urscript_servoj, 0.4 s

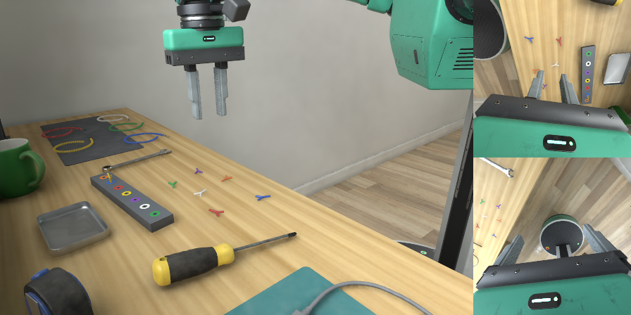R joints 108 13 -87 84 -73 98 -107, 577 26 309, 0 0 -100, 0 -100 0, 110. L joints 120 64 -122 106 101 -82 -19, 545 391 164, -1 0 -100, 84 54 -1, 30. Torso joints 580. Camera 417 891 286, 16 -91 -37, -99 -16 -4
servoj([1.8817, 0.2235, -1.5250, 1.4643, -1.2813, 1.7137, -1.8728]) # right
rq_move(0) # right
servoj([2.0860, 1.1104, -2.1313, 1.8585, 1.7590, -1.4290, -0.3297]) # left
rq_move(186) # left
set_torso([0.580])

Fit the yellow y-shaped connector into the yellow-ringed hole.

servoj([1.8824, 0.2237, -1.5243, 1.4640, -1.2803, 1.7145, -1.8728]) # right
servoj([1.9959, 1.0022, -2.1157, 1.6988, 1.7732, -1.3673, -0.6890]) # left
